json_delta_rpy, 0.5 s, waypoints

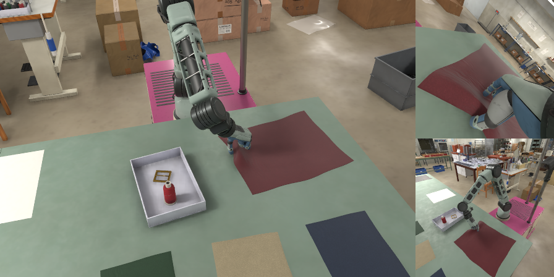R 783 4 863, 0 2 -100, -13 99 2, 31, tips 13 10 105, 13 69 107, 5 38 53, -9 35 48, -18 35 43. Camera 1642 -266 1672, -75 14 -65, 22 98 -4

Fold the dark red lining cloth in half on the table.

{"arm": {"position": {"x": -0.4, "y": -0.1, "z": -6.2}, "rotation": {"roll": 0.2, "pitch": 0.1, "yaw": 0.0}, "grip": 0.15, "thumb": {"thumb_x": 0.2, "thumb_y": 10.9, "thumb_z": -1.1}, "index": {"index_x": 0.7, "index_y": -9.9, "index_z": -1.8}, "middle": {"middle_x": 0.0, "middle_y": -1.0, "middle_z": 3.9}, "ring": {"ring_x": -0.4, "ring_y": 0.3, "ring_z": -0.2}, "little": {"little_x": -0.1, "little_y": 0.2, "little_z": 1.8}}}
